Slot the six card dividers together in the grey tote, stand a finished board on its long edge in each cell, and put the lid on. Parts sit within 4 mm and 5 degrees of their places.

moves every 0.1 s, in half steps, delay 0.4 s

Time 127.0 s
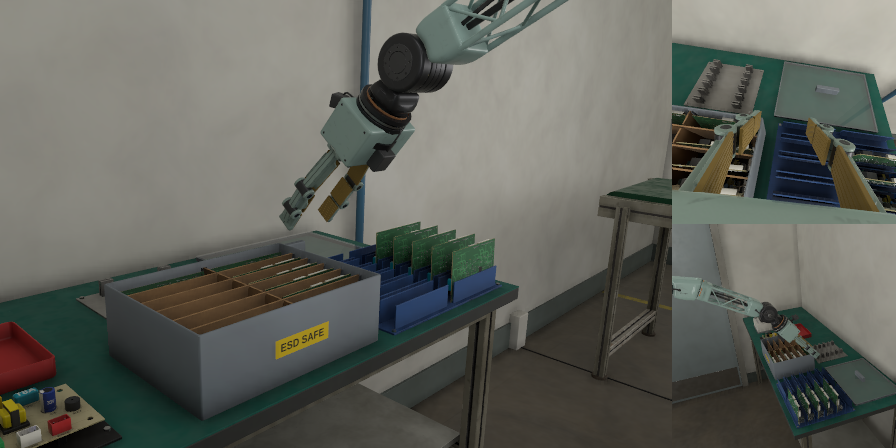C514 R493560518453578543568501573086e610445407

R582500584
R584502585498500496500
R585502583
R584500582499502497500
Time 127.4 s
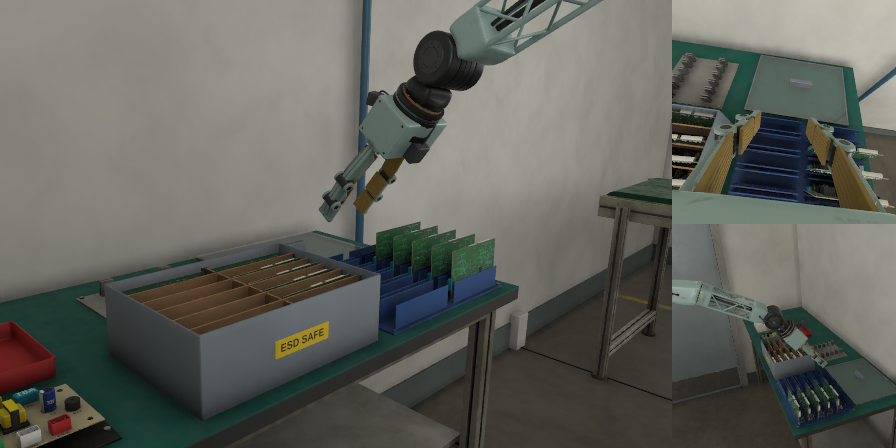C514 R510560535455579542569500573086e619447417

R576504575498502496500
R555518555
R531528533
R510524511
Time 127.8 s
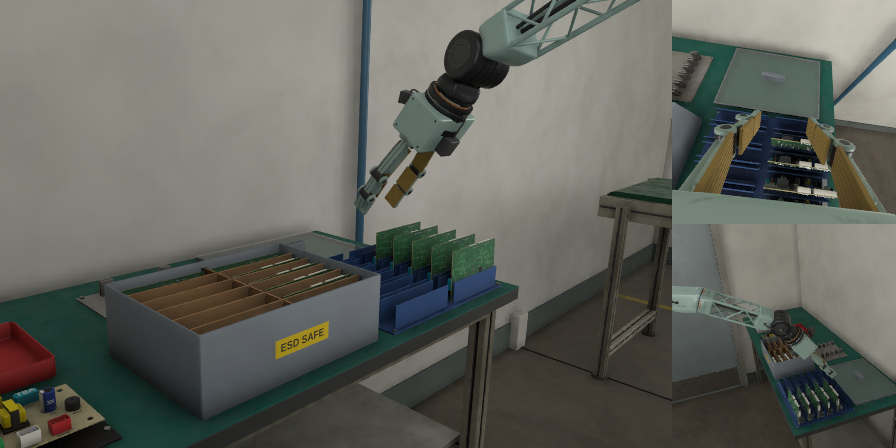C514 R527560552457581540569500573086e628451428

hold
R503496499503502499500
R500500500
hold
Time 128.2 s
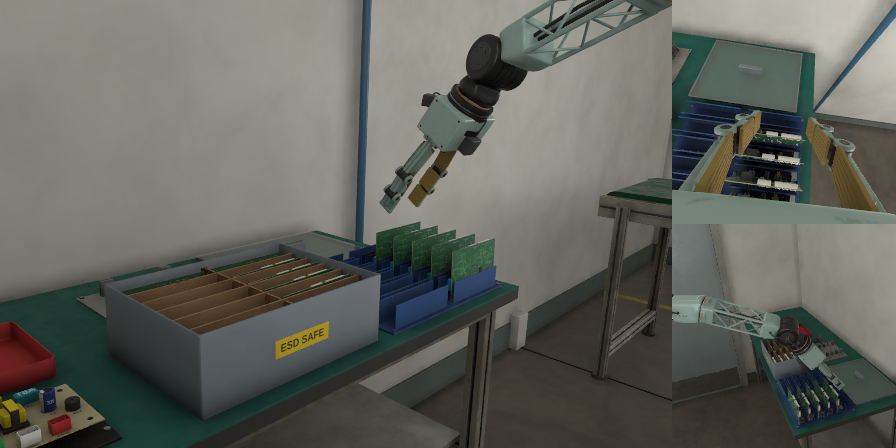C514 R539563564458583538569501573086e634458436

hold
R500498500
hold
R500498500
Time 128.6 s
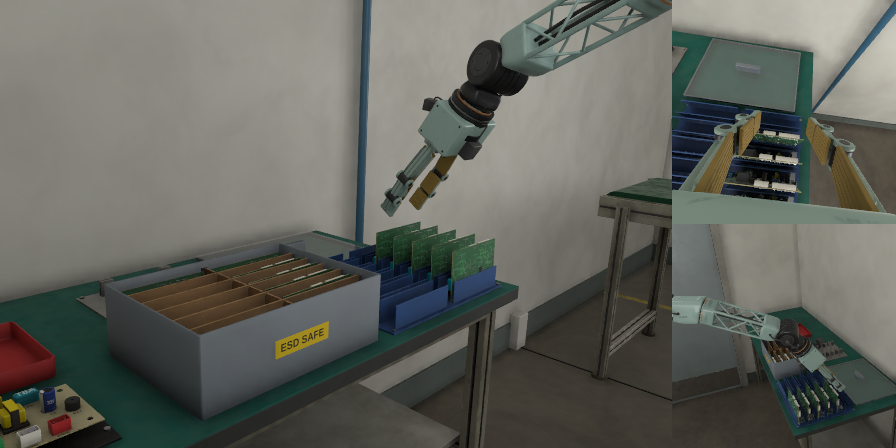C514 R540564564459582540569500572086e634458435

hold
hold
hold
R503516499
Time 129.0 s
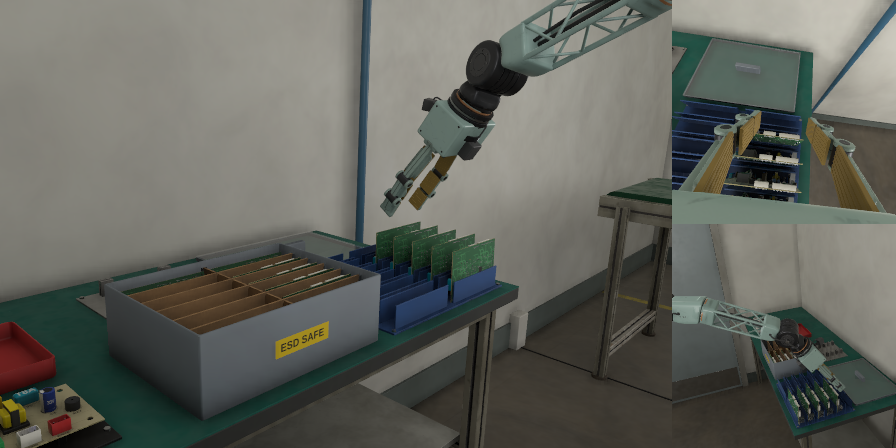C514 R540564564459582540570500572086e634458435

R504530498500502500500
R503538499
R501530498
R500518500
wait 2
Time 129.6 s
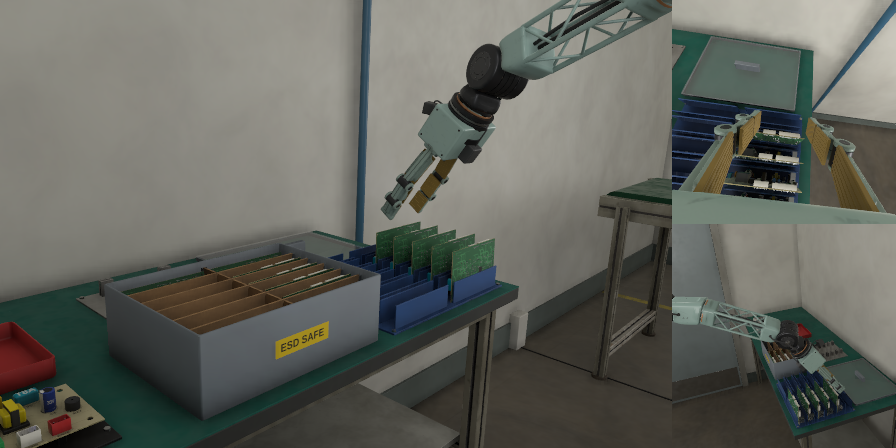C514 R540567564459582540570500572086e633459436

R501500498500500500480
hold
hold
hold
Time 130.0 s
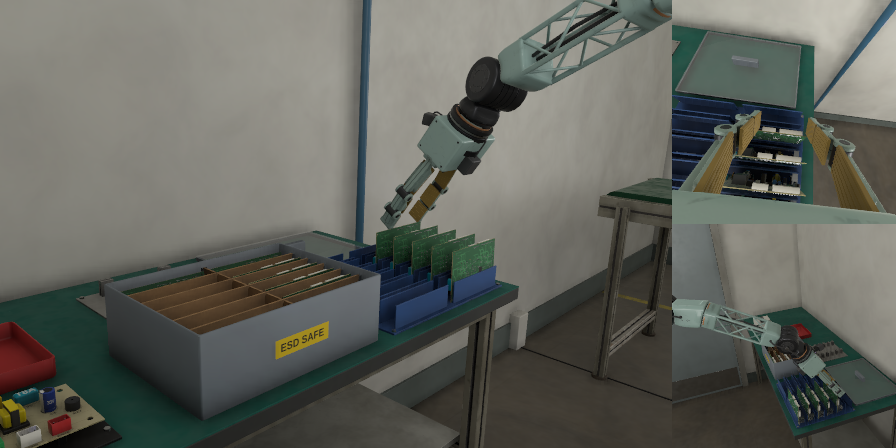C514 R540571564459582540570500571086e633460436

hold
hold
hold
R500500500500500500490
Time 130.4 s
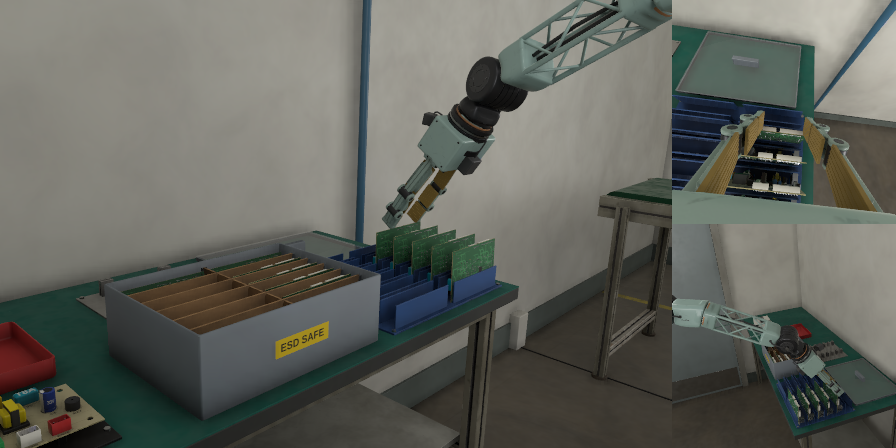C514 R540571564459582540570500571074e633460436

R500502500
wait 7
R500480500
R500452500
R500414500
R497394498
R486392484
R472400469
R453422447
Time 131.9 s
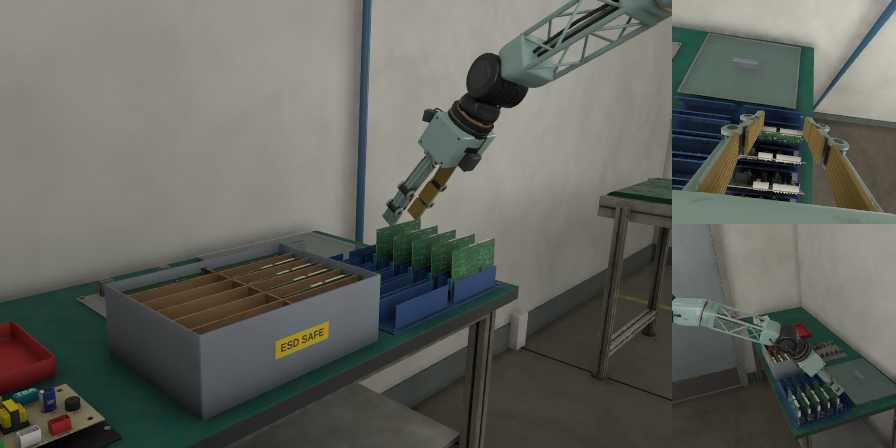C514 R540568564459582541570500571074e634458435

R437448431
R429478421500500500500
R426492417
R425498416
